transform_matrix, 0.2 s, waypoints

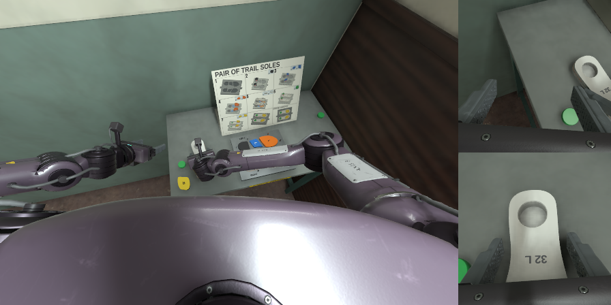R 437 153 887, 65 28 -71, 38 -92 -1, 73. L 402 318 1015, 68 -13 -72, -18 -98 1, 86. Base. Camera 118 6 1532, 45 1 -89, 4 -100 0
right matrix: 0.654 0.384 0.652 0.437 0.268 -0.923 0.275 0.153 0.707 -0.006 -0.707 0.887; gripper: 0.073
left matrix: 0.709 -0.184 0.681 0.402 -0.125 -0.983 -0.135 0.318 0.694 0.010 -0.720 1.015; gripper: 0.086
base: 0.000 0.000 0.000

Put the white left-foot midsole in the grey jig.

right matrix: 0.655 0.384 0.651 0.437 0.268 -0.923 0.275 0.153 0.706 -0.006 -0.708 0.886
left matrix: 0.709 -0.184 0.681 0.402 -0.126 -0.983 -0.135 0.318 0.694 0.010 -0.720 1.016
